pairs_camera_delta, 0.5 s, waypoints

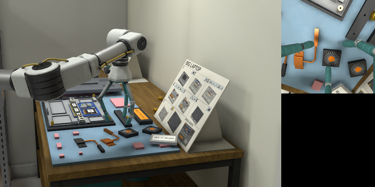R -77 93 1485, -2 96 26, 98 -4 20, 74, tips 0 -43 199, 38 22 199, -38 22 200. Base. Camera 553, 1 -96 -27

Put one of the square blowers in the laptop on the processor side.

position x=+30 y=+8 z=-16 rotation rx=-0.3 ry=+4.8 rz=+0.8 grip=+1 thumb thumb_x=+0 thumb_y=+0 thumb_z=+0 index index_x=+0 index_y=+0 index_z=+0 middle middle_x=+0 middle_y=-1 middle_z=-1 | base forward=+0 left=+0 turn_left=+0.0
